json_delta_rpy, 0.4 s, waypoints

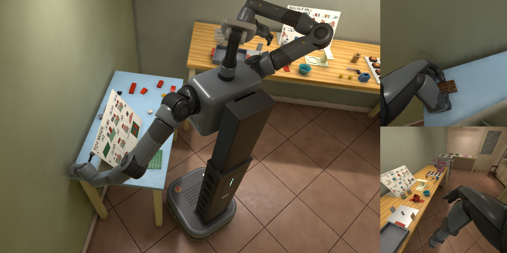R 302 -441 548, 40 -36 -84, -68 -74 0, 96, tips 17 -13 122, 29 106 123, 6 107 125, -18 107 121. L 340 636 1, 31 -31 -90, -59 -81 8, 14, tips 18 -23 108, 26 -65 110, 6 -43 73, -13 -40 65. Base. Camera -521 602 1328, 49 -38 -79, -54 -84 7

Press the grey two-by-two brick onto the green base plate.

{"right": {"position": {"x": 0.4, "y": 0.6, "z": 0.2}}, "left": {"position": {"x": -8.0, "y": 4.6, "z": 6.1}, "rotation": {"roll": -1.6, "pitch": 0.0, "yaw": -0.4}, "grip": 0.00, "thumb": {"thumb_x": -0.2, "thumb_y": -4.6, "thumb_z": -1.9}, "index": {"index_x": -1.0, "index_y": 6.6, "index_z": -2.9}, "middle": {"middle_x": 0.0, "middle_y": -0.1, "middle_z": -5.1}, "ring": {"ring_x": 0.0, "ring_y": 0.0, "ring_z": -4.6}}}
